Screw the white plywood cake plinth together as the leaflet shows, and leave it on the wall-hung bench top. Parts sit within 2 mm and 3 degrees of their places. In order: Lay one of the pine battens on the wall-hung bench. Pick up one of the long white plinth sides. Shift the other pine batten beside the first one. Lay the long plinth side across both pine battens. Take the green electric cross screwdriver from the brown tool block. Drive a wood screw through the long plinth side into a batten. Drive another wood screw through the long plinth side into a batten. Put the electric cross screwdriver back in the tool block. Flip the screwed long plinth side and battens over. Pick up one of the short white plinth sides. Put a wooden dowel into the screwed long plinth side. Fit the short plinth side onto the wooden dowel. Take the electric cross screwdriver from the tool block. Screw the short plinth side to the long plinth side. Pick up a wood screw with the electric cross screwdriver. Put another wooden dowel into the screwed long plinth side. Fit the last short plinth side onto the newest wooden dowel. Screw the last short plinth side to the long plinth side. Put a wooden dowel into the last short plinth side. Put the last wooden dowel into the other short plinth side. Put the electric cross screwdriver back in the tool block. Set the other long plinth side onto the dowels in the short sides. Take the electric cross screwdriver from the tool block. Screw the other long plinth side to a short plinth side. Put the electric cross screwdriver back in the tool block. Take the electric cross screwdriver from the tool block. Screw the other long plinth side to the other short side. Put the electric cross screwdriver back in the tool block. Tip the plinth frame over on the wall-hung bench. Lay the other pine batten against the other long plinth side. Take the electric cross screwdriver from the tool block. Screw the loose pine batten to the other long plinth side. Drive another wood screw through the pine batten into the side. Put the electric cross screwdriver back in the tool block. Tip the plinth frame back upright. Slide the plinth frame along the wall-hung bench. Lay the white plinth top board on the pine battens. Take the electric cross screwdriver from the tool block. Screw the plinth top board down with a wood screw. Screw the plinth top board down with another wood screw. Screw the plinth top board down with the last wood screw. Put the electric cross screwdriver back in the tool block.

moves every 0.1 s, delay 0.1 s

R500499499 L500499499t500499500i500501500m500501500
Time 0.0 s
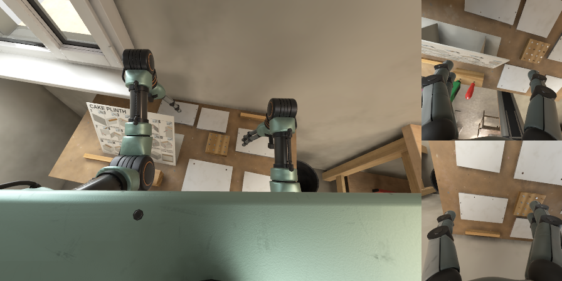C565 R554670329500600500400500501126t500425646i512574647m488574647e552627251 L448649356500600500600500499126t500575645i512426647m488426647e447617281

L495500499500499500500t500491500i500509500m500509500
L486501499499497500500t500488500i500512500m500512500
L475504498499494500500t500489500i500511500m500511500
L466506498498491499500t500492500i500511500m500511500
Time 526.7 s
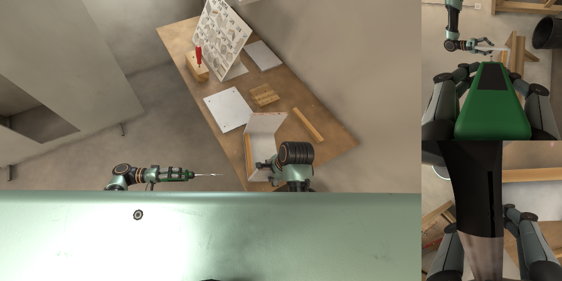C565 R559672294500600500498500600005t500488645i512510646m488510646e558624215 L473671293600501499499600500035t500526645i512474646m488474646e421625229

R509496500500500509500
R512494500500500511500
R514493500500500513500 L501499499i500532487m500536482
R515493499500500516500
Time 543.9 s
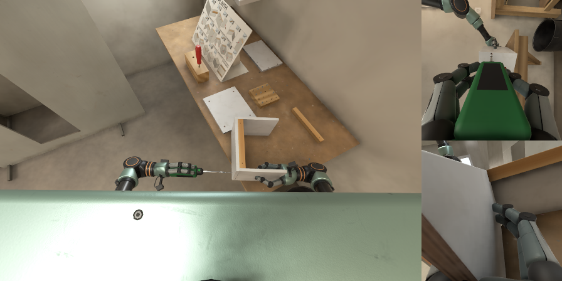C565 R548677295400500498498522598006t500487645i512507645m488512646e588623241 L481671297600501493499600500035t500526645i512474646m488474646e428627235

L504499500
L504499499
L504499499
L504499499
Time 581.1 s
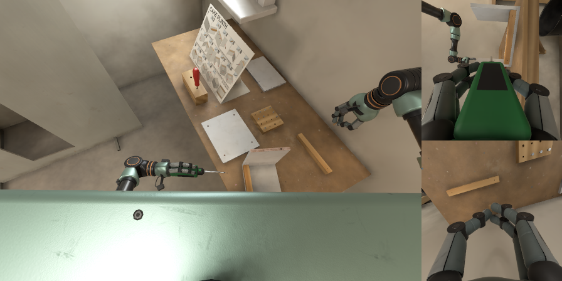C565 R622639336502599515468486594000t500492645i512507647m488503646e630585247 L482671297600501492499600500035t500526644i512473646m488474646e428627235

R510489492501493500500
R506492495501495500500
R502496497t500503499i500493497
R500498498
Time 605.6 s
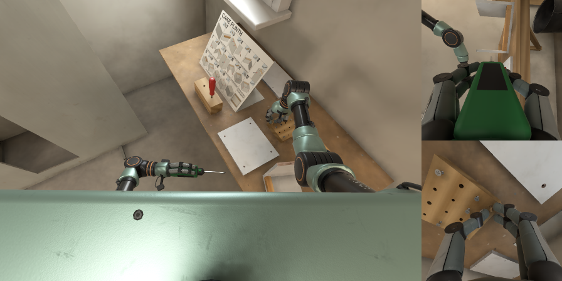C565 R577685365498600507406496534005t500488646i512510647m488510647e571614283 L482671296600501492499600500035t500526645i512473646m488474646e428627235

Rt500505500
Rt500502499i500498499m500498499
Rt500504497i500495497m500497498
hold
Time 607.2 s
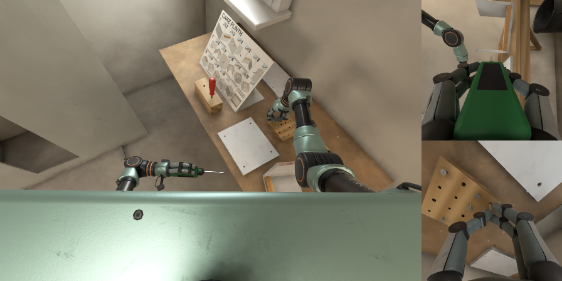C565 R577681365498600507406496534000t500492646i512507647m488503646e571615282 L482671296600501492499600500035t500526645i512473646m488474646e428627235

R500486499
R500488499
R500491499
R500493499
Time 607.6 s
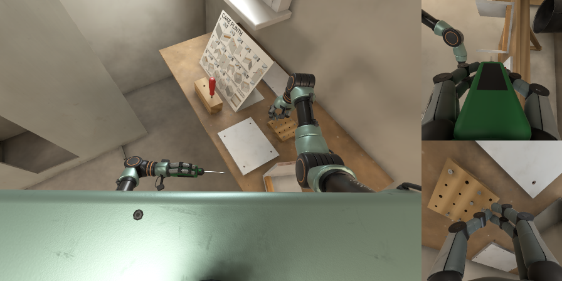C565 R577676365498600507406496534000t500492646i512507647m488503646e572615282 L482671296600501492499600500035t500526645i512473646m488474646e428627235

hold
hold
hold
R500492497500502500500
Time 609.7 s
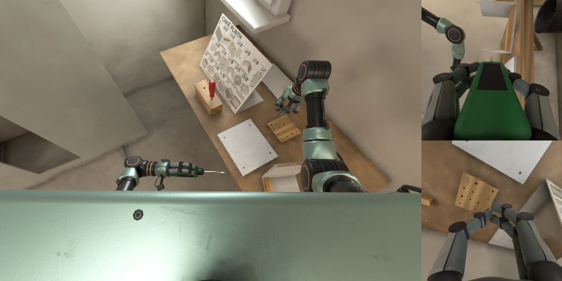C565 R579658361500599510416495554000t500492646i512507647m488503646e575618277 L482671297600501492499600500035t500526645i512473646m488474646e428628234

R500474499e500478502 L500474499e499479498
R500477499e500478502 L500477499e500479500
R500480499e500479501 L500480499e500479502
R500479499e500479501 L500479499e500479501
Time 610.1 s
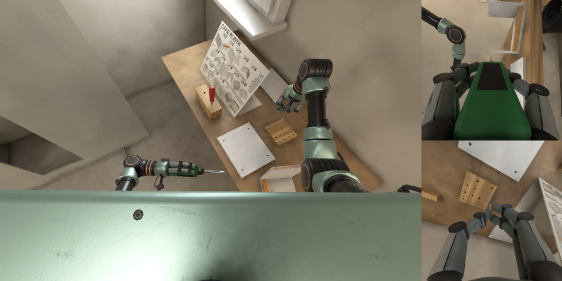C565 R579657361500599510416495554000t500492646i512507647m488503646e575618278 L482670297600501492499600500035t500526645i512473646m488474646e428628234

R500477499e500478501 L500477499e500479500
R500478498e500479501 L500478498e500479501
R500478499e500478501 L500478498e500479501
R500479499e500478501 L500479499e500478502
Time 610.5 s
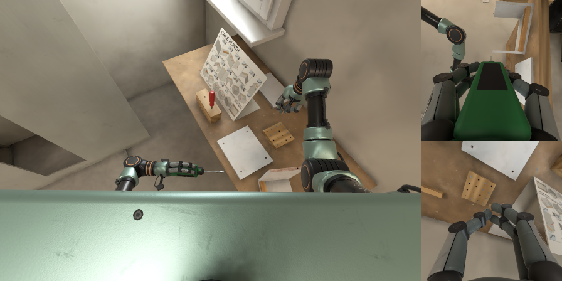C565 R579657361500599510416495554000t500492646i512507647m488503646e575617278 L482670296600501492499600500035t500526645i512473646m488474646e428627234

R500483499e499478500 L500483499e501479505
R499491498e499486500 L500491499e501486505
L500496499
R500500499
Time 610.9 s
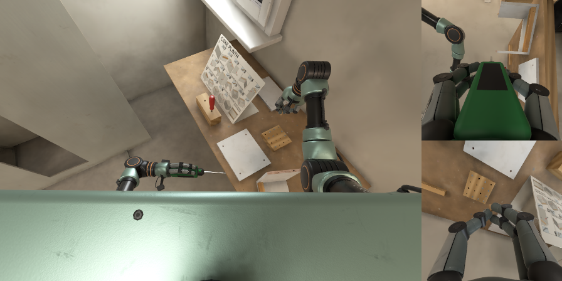C565 R579659361500599510416495554000t500492646i512507647m488503646e575617277 L482672296600501492499600500035t500526645i512473646m488474646e428627235

hold
R500498499
hold
R500499497500502500500
R500499494500505500500
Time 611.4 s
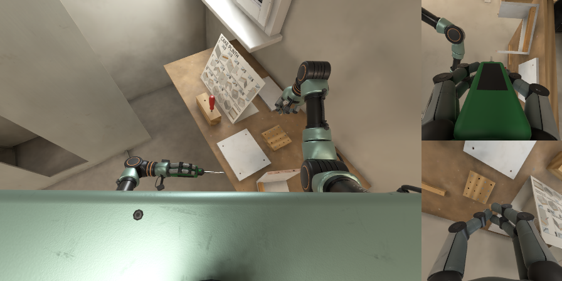C565 R579659361500599510416495554000t500492646i512507647m488503646e575617277 L482672296600501492499600500035t500526645i512473646m488474646e428627235

R501499491500509500500
R502500488500512500500
R502501485500515500500
R502501483500518500500
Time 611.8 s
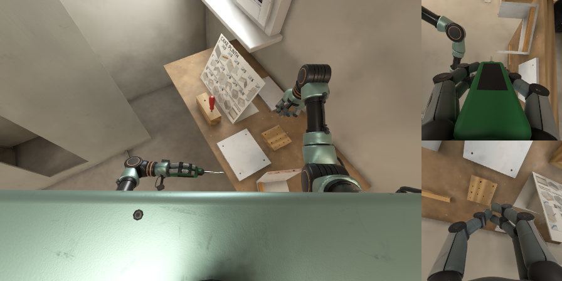C565 R579659357502599510425495566000t500492646i512507647m488503646e576618275 L482672296600501492499600500035t500526645i512473646m488474646e428627235

R502501482500519500500
R502501482500519500500
R502502482500519500500
R502502482500519500500
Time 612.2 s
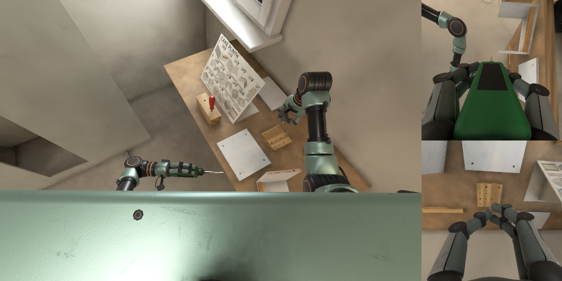C565 R580660350504599509446495584000t500492646i512507647m488503646e577621268 L482672296600501492499600500035t500526645i512473646m488474646e428627235

R502502482500519500500
R502501483500519500500
R502501482500519500500
R502501482500519499500
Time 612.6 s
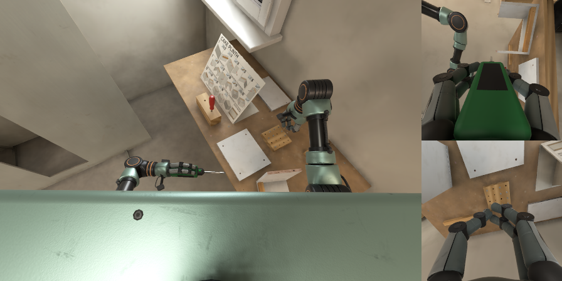C565 R581661343507599508472494596000t500492646i512507647m488503646e578623262 L482672296600501492499600500035t500526645i512473646m488474646e428627235

R502502482499519499500
R502502482499519500500
R502502482500519500500
R502501482500519500500
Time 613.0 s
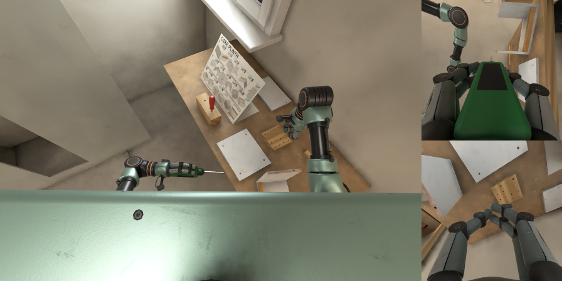C565 R582662336509599505500495600000t500492646i512507647m488503646e579624257 L482672297600501492499600500035t500526645i512473646m488474646e428627235

R502501482500519500500
R502502482500519500500
R502502482500519500500
R503501482500519500500
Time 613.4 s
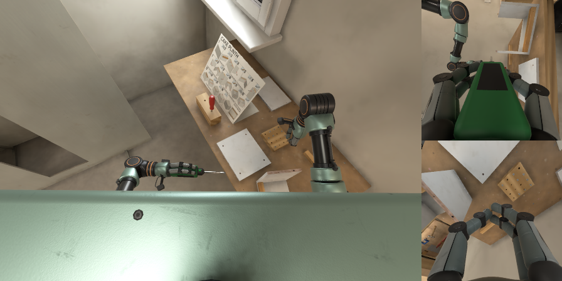C565 R583664328511599502531495595000t500492646i512507647m488503646e581624250 L482672297600501492499600500035t500526645i512473646m488474646e428627235

R503501482500519500500
R502502483500519500500
R502502482500519499500
R502502482500520499500
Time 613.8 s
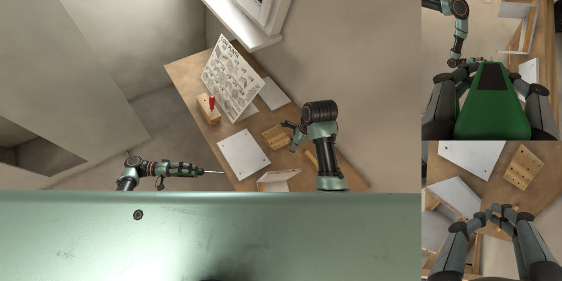C565 R584664322511599499553495584000t500492646i512507647m488503646e583624245 L482672297600501492499600500035t500526645i512473646m488474646e428627235

R502502482500519500500
R502501482500519500500
R502501482500519500500
R502502482500519500500
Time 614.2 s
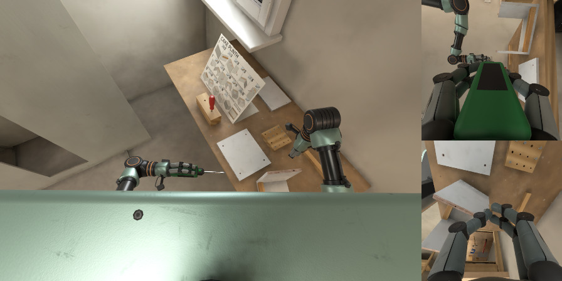C565 R585665314511599496575494566000t500492646i512507647m488503646e587623240 L482672297600501492499600500035t500526645i512473646m488474646e428627235

R503502483500519500500
R502501483500519500500
R502501482500519500500
R502502483500518500500
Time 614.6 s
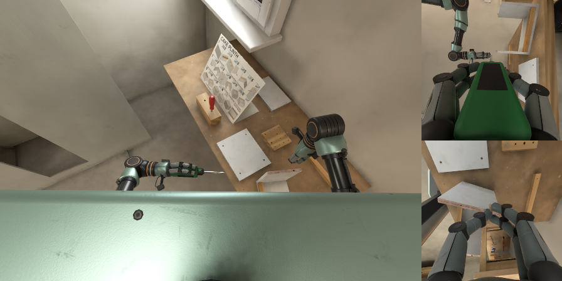C565 R586666307510599493591494542000t500492646i512507647m488503646e591621234 L482672297600501492499600500035t500526645i512473646m488474646e428627235

R502501485500516500500
R502501487500514500500
R501501488500513500500
R501501489500511500500
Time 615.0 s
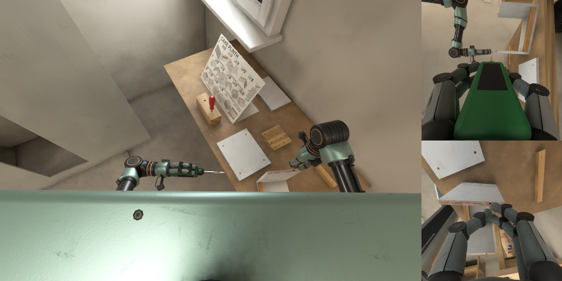C565 R587667301508599491598494520000t500492646i512507647m488503646e596618229 L482672297600501492499600500035t500526645i512473646m488474646e428627235

R501500491500509500500
R500500492500507500500
R501500494500505500500
R501499496500504500500
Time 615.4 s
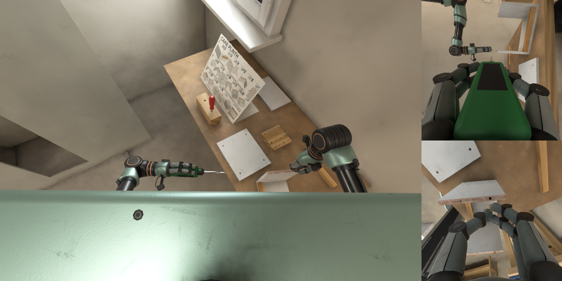C565 R587668298507599490600494508000t500492646i512507647m488503646e599616226 L482672297600501492499600500035t500526645i512473646m488474646e428627235

R500499497
hold
hold
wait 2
R499501500501500499500
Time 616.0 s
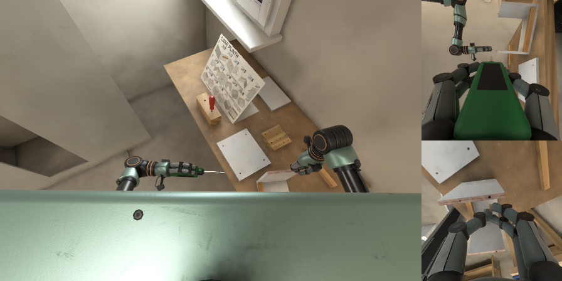C565 R587668297507599490600494505000t500492646i512507647m488503646e600615226 L482672297600501492499600500035t500526645i512473646m488474646e428627235

R499502501
R499504502501500498500
R499505502501500498500
R498506502502500498500
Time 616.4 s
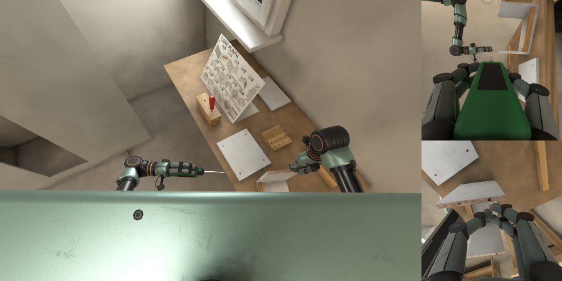C565 R587670299509599491600492505000t500492646i512507647m488503646e596617226 L482672297600501492499600500035t500526645i512473646m488474646e428627235

R499506502502500498500
R499505500
R500503499
hold
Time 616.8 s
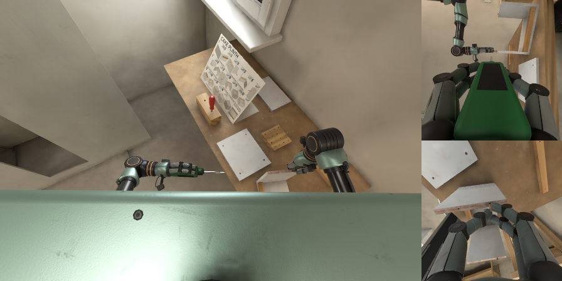C565 R587672299510599493599490505000t500492646i512507647m488503646e594619225 L482672297600501492499600500035t500526645i512473646m488474646e428627235

R500500499
R500500499
hold
R500501498
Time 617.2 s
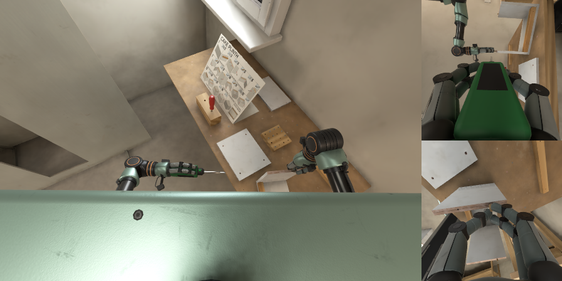C565 R587673299510599493599490504000t500492646i512507647m488503646e593619225 L482672297600501492499600500035t500526645i512473646m488474646e428627235

hold
R500501498
hold
R499500499
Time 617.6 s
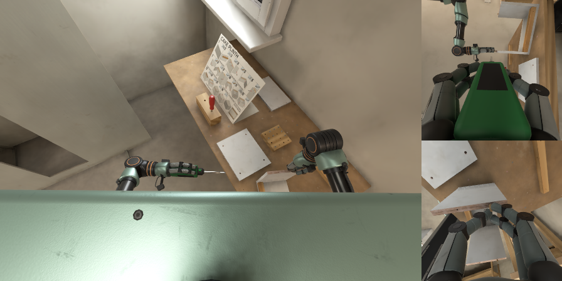C565 R587673299510599493599490504000t500492646i512507647m488503646e593619225 L482672297600501492499600500035t500526645i512473646m488474646e428627235

R499501499
hold
R500501499
hold
hold
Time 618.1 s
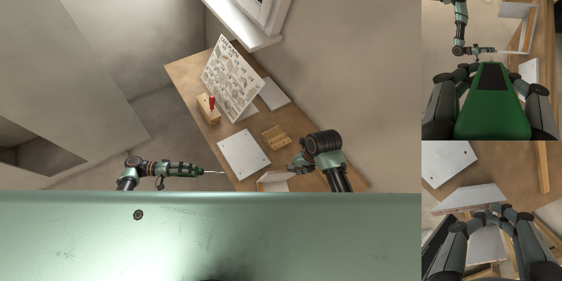C565 R587674299510599493599490504000t500492646i512507647m488503646e593619225 L482672297600501492499600500035t500526645i512473646m488474646e428627235

hold
Rt500502499i500497499m500499500
Rt500501500i500499500m500499500
Rt500498500i500501500m500502500
Rt500497500i500503500m500503500
Rt500496500i500504500m500505500
Rt500492499i500508499m500510500
Rt500491500i500509500m500512501
hold
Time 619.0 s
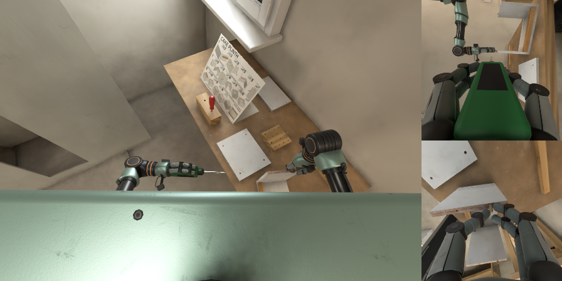C565 R587674299510599493599490505008t500486645i512513647m488509646e593619225 L482672297600501492499600500035t500526645i512473646m488474646e428627235

Ri500504500
Rt500499500m500503500
hold
hold
hold
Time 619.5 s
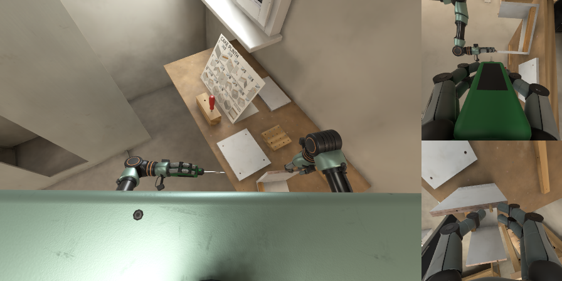C565 R587674299510599493599490504020t500481646i512518647m488518647e593619225 L482672297600501492499600500035t500526645i512473646m488474646e428627235

R500494498
R500490498
R503488500
R506488501
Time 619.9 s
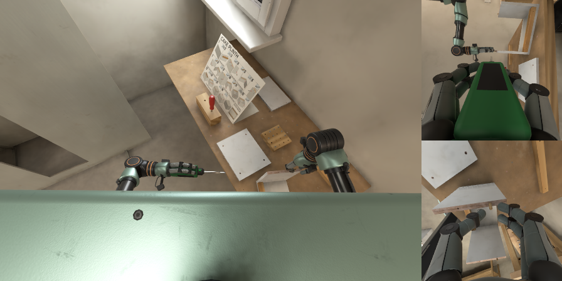C565 R587672299510599493599490505020t500481646i512518647m488518647e594619225 L482672297600501492499600500035t500526645i512473646m488474646e428627235

R509492503
R511497504
R508502502
R503504500
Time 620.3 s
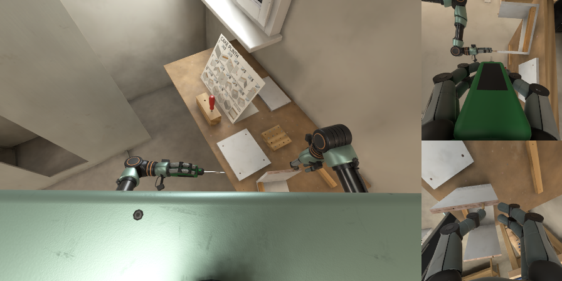C565 R591669301511599493599490505020t500481646i512518647m488518647e600616227 L482672297600501492499600500035t500526645i512473646m488474646e428627235

R500503499
R499502499
R500504499
R500506499
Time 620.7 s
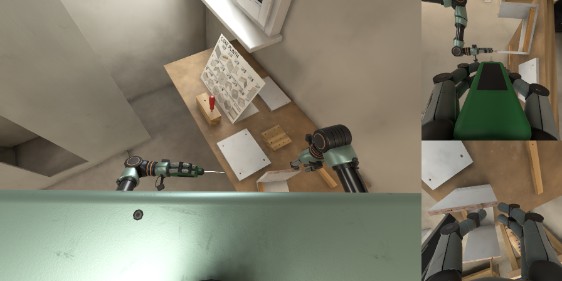C565 R592671301510599493599490505019t500482645i512518647m488518647e600616227 L482672297600501492499600500035t500526645i512473646m488474646e428627236

R501507499
R501507498t500497501
R501508498
R502509499t500496502
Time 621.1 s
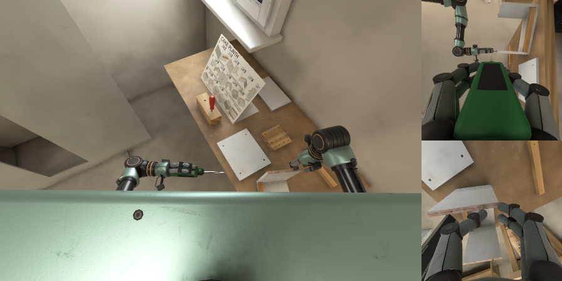C565 R592672301510599493599490505018t500483644i512518647m488518647e600616227 L482672297600501492499600500035t500526645i512473646m488474646e429627236

R502510499t500495502
R502511499t500494503
R502511498
R503512498t500492504
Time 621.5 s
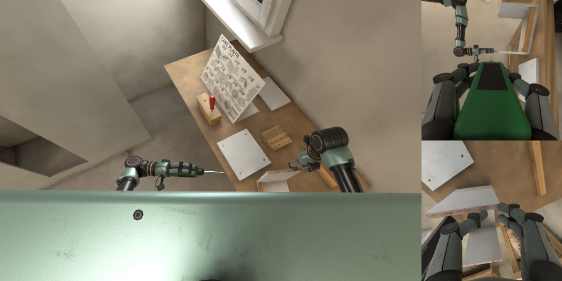C565 R591674302510599493599491505017t500484644i512518647m488518647e599617228 L482672297600500492500600500035t500526645i512473646m488474646e429627236

R503513498
R503514498t500490504
Rt500489505
R504512498t500487505
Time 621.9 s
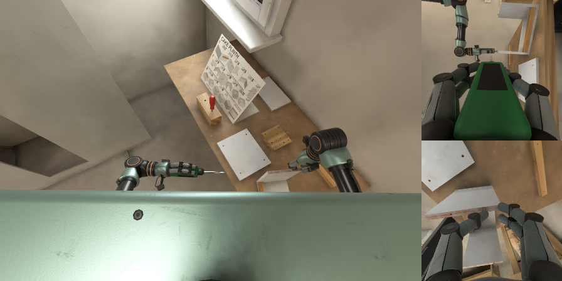C565 R591675302509599494599491505015t500486643i512518647m488518647e598617228 L483672297600500492500600500035t500526645i512473646m488474646e429627236

Rt500486506
Rt500485506
Rt500484506
Rt500483506
R504511498t500482506 L500499502
R504506498 L494497503498499503500
R503501498t500481506 L485495504496498505500
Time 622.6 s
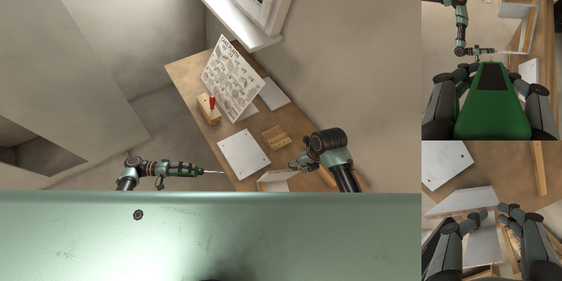C565 R592674302510599494599491505018t500483645i512518647m488518647e599617228 L481671298600502493498600499035t500526645i512473646m488474646e428627236

R501492498 L474493506494497507500
R499482498 L464491507492496510500
R496472499502502499500t500504499 L456489508490495512500
R493467499504503499500t500512497 L450488508489494513500
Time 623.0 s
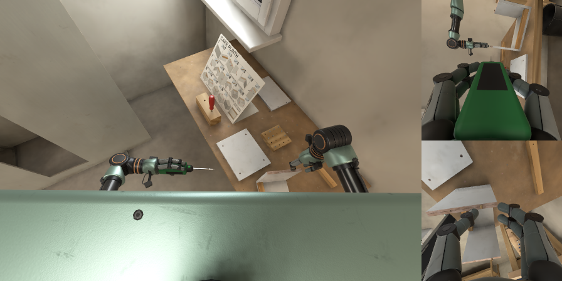C565 R591669301510599493599490504034t500467649i512518647m488518647e600616227 L469669300599513497487599489035t500526645i512473646m488474646e418625232

R490467500506505498500t500513496 L449488509489493513500
R489468502508507498500 L450488509489494513500
R489471502508507499500 L454488509489494512500
R490475501507506499500 L459490509490495511500
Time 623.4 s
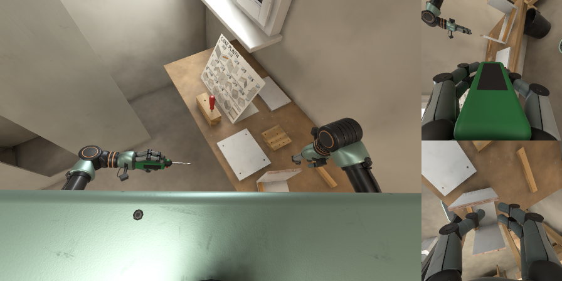C565 R587656302512599502599488495021t500480646i512518647m488518647e605613227 L448665304595532502470591472035t500526645i512473646m488474646e400616230

R492479501505505499500 L466492507492496509500
R494483501504504499500 L472493505494496508500
R496488500503503500500 L481495503496497506500
R497492499503502500500 L488496501497499504500
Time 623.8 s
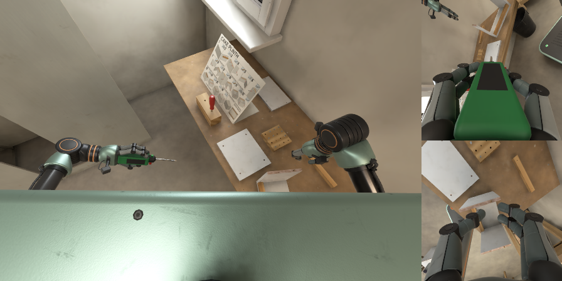C565 R584647303514599508598487487021t500480645i512518647m488518647e605613228 L434662307590544503461583459035t500526645i512473646m488474646e388608231

R499496499 L495497500
L499498499
R501499499
hold
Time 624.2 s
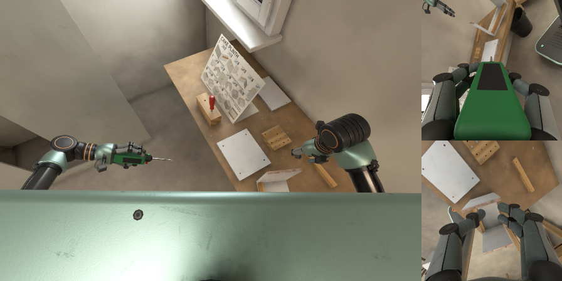C565 R583646303514598510598487486021t500480645i512518647m488518647e605613228 L431661308589546503459581457035t500526645i512473646m488474646e386606232

hold
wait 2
R501500498
hold
hold
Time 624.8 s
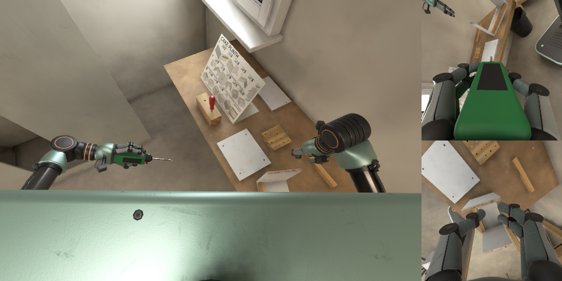C565 R584646303514598510598487486021t500480645i512518647m488518647e605613228 L431662308589546503459581458035t500526645i512473646m488474646e386606232

hold
B501500497
B504501487
B507501473
L501499500 B511501459
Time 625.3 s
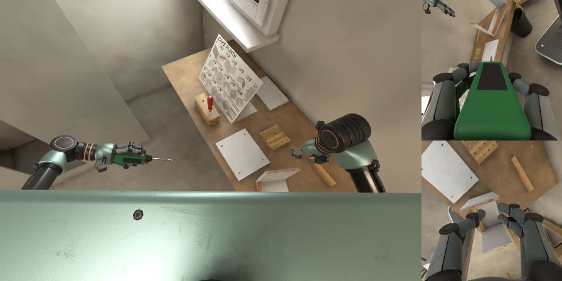C565 R584646303514598510598487486021t500480645i512518647m488518647e605613229 L431661308589546503460581458035t500526645i512473646m488474646e386606233

B515501448
B518502438
B520502430
B521502425
